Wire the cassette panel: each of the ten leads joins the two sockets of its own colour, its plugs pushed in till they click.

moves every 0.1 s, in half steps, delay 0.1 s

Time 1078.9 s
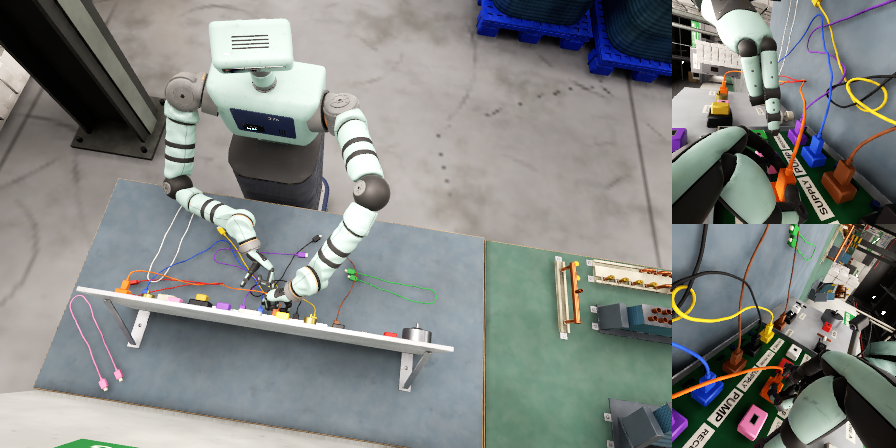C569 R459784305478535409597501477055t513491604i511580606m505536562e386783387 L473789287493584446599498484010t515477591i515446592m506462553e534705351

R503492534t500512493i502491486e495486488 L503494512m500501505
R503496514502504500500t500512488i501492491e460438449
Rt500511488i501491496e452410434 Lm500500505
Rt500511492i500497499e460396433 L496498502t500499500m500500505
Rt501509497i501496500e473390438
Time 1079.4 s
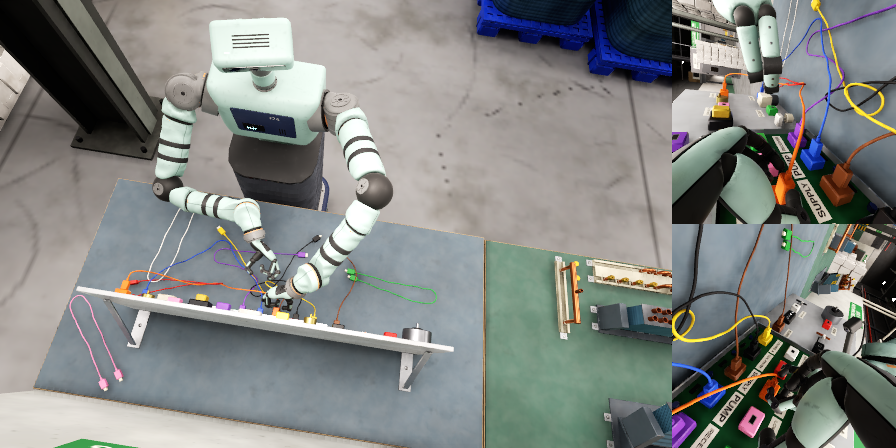C569 R459783311472537412595500470028t513510592i513564592m505536562e382775382 L474788289493584446599498485015t514480591i514442592m506463558e536704351

R498496502t500504499i501492498m500500499e487386443 Lm500501503
Rt500499500i500498500m500501500e502384450
Rt500501499i500497499e514382457
Rt501511497i501491497m500500498e529380463
Rt501502500i500502500m500499500e544384472
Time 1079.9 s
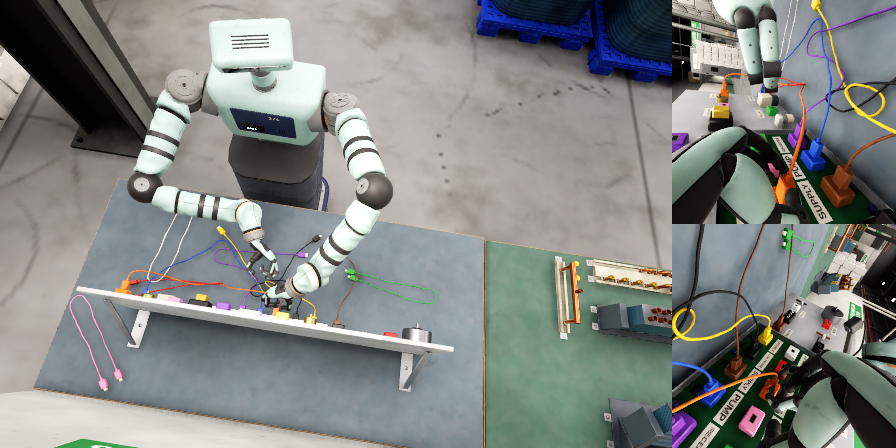C569 R459783311472537411595500470020t513516590i514559591m505537562e380744367 L473788289493584446599498484014t514479591i514441592m506464562e536704351

Rm500500501e557388481
R501498506504508500500t500496501m500500501e563408489 L503492508t500504500i500496500
R503506516512524495500e555464491 L506484526t499510500i499491499
R508512525515538493500e545512492 L516476541t499514503i499486503
R511514529517544490500e542534494 L534474547500498500500t499516509i499484510
